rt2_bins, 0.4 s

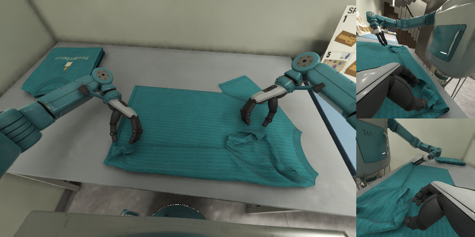R 461 -261 47, -58 4 -82, 11 99 -3, 42, tips 15 18 124, 21 75 125, 4 76 125. L 374 201 39, -82 5 -56, 6 100 0, 43, tips 15 -18 125, 21 -75 125, 4 -76 125. Base. Head 3 56. Camera 162 4 493, 56 3 -83, 5 -100 0

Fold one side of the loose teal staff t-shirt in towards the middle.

0 137 128 143 125 112 122 144 128 128 128 128 128 128 128 128 128 140 128 141 126 111 128 142 128 128 128 128 128 128 128 128 128 128 128 128 128 128
